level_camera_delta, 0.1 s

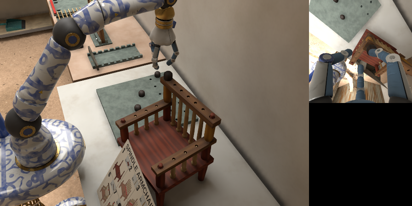R 17 626 899, -7 100 -2, 57 3 -82, 47, tips 0 -31 146, 27 16 146, -27 16 146. Base. Camera 1064, 0 68 73, 100 1 0

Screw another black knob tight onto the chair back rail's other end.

R489527524501472505501t500500500i500500500m500500500 B500500500
